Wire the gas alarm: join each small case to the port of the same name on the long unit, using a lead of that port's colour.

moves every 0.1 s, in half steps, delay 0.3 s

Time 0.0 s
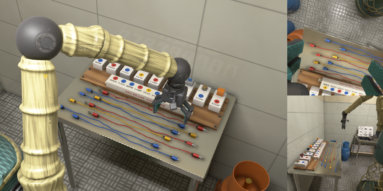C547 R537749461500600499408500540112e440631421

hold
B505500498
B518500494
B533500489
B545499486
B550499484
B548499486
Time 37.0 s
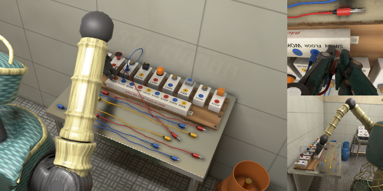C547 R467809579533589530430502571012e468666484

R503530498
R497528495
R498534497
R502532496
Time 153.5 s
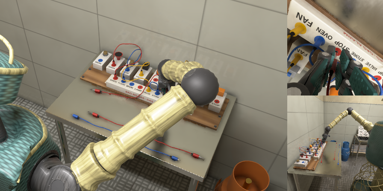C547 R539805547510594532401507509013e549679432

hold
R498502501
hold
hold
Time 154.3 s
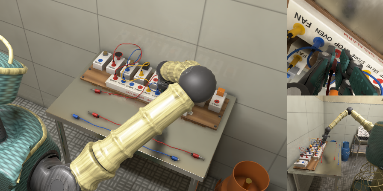C547 R539808547510594532401507509013e549679434

R501528497e505516511
R502534496e503516515
R503532498494500499500e500514514
R502528496e498512516
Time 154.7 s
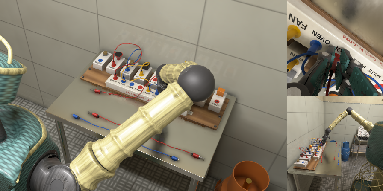C547 R539812547510594534401507510013e549681436

hold
R502526499
R502514499
R500502500
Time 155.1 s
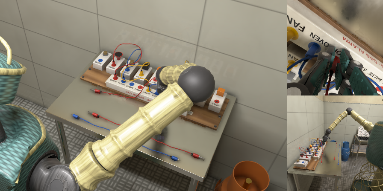C547 R539813547510593535401507510013e549681436

R500500500
hold
R500504500
hold
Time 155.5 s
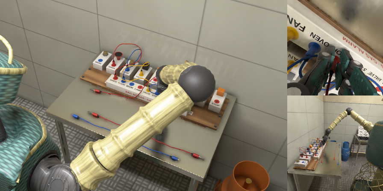C547 R539812547510594532401507510013e549681436

R500502500
R500496500
R500486500
R500470500
R500454500
R500444500e500480474
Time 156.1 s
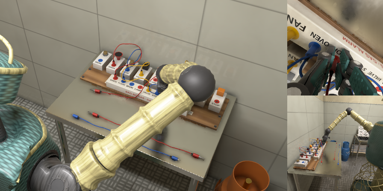C547 R539812547509595531401507509013e549681436

R500448500
R501460504
R503470508
R501482504
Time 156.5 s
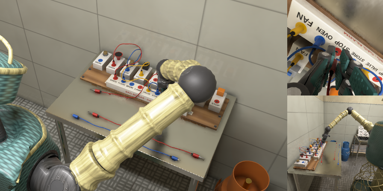C547 R539802547510594532401508510013e549678432

hold
hold
hold
R496514498
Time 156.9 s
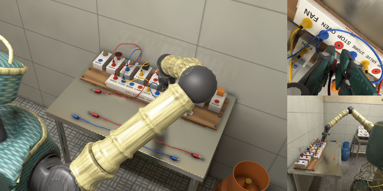C547 R540798548510594531401508510013e549676430

R492528495
R492530495
R493524497
Re507510503
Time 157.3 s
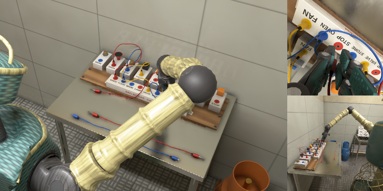C547 R539801547510594531401508510013e548677432

R497504499
hold
hold
R504500499501500502500
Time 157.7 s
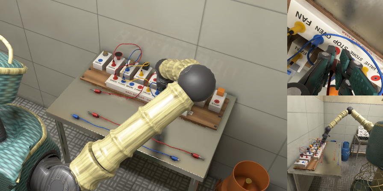C547 R538804547510594531401508510013e549678433

R509502499502500503500
hold
R502504499
R498508501
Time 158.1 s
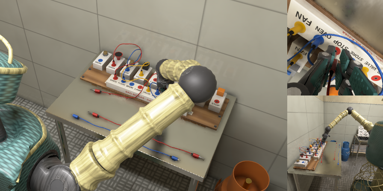C547 R539805547509594532401506510013e550679432

R498512501
R500510500
hold
hold
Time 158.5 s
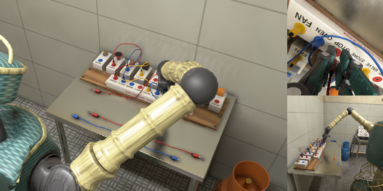C547 R539806547509594532401506510013e550680433

hold
R500512500
R500524500
R500530500
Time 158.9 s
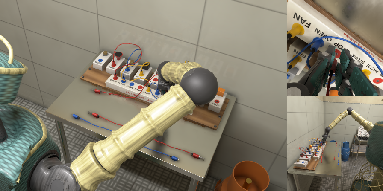C547 R539807547508594533401506510013e550680433

R499528498
R501526497
R501528497
R503528498
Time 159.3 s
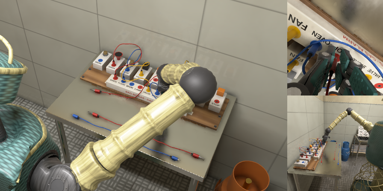C547 R539812547509594533401506510013e550681435

R502524496
R502524496
R502522496
R502510499e504510502
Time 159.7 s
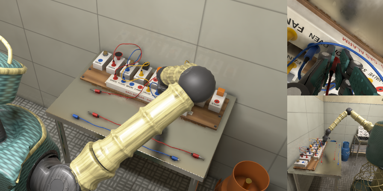C547 R539813547508593535401505510013e550682436

R502498499
R500496500
hold
hold
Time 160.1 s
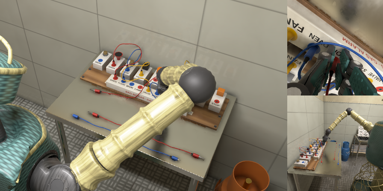C547 R539813547508594533401505509013e550682435

R500496500500500500510
hold
hold
R499500498
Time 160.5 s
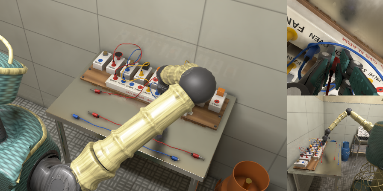C547 R539813547508594532401505510015e550683436

R498492497
R497476492
R495448484500500500507
R491418472e500462445
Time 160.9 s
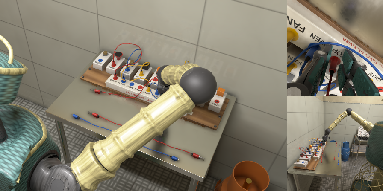C547 R539813547508594532401505510023e550682435

R483394466498504504500e504458428
R475382466495510510500e504464426
R453390476489518519500e500472448
R425412491484528530500e492482484
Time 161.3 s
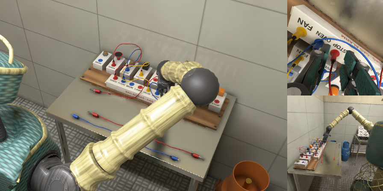C547 R538797542508594532401505511030e550674424

R402442511481534536500e487492520
R389470524480538542500e488506544
R388492532477540546500e492520558
R395504537477542549500e498534563
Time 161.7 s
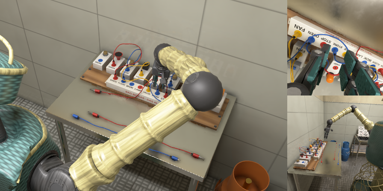C547 R524777539495597523405488529030e549670419

R399512539477544549500e503542560
R402516540478544550500e507550555
R404518539478544550500e511556550
R407518541478546550500e517560544
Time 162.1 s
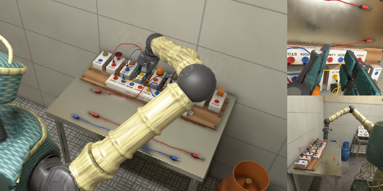C547 R502777546468594512427467560030e547675431

R409518540476546551500e519564540
R409518540476546551500e518568536
R409522540478548550500e519572533
R412528541478546550500
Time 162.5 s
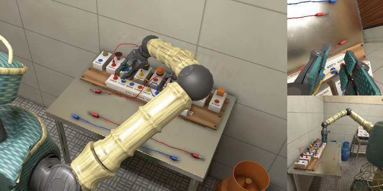C547 R482780554441580512464461585030e549686442

R415540538478546550500
R423560536479546549500
R436582530480542546500
R455600522481540544500e526630519
